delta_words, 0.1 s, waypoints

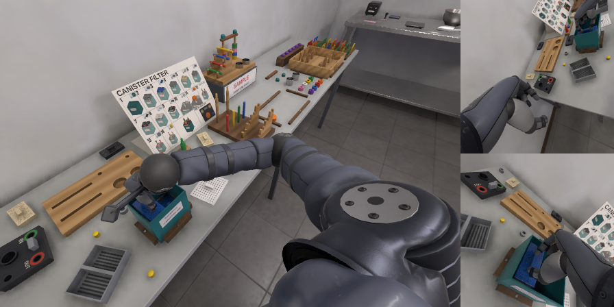R -229 489 285, -1 100 -1, -81 -1 58, 14, tips 15 26 125, 15 66 125, 7 45 63, -10 43 56, -22 42 51. L -499 327 -62, 0 100 0, 15 0 -99, 22, tips 15 -21 124, 15 -73 125, 6 -43 74, -10 -41 66, -21 -39 59. Base. Head -40 46. Camera 618, 0 72 70, 100 0 0

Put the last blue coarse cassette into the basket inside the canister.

R down 37 tipaway 1 cw 1 tipright 1 close 14t501511498i502489497m500500500r501499500l500500500 L up 1 away 1 close 1t500500500i500500500m500500499r500500500l500500500 B500500499 E505496
